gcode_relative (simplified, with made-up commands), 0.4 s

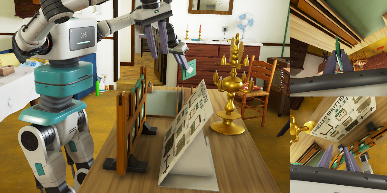R 558 -138 380, 13 25 -96, -56 -78 -28, 38. L 512 417 226, 25 57 -78, -91 41 0, 17. Base. Camera 914 -1184 546, -35 89 -29, 93 37 3

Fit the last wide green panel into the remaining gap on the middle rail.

T1 G91 G1 X9.0 Y17.7 Z-14.5 A0.7 B-1.2 C3.1 S38.5
T2 G91 G1 X-11.3 Y-77.6 Z27.3 A3.8 B0.1 C-16.6 S0.0
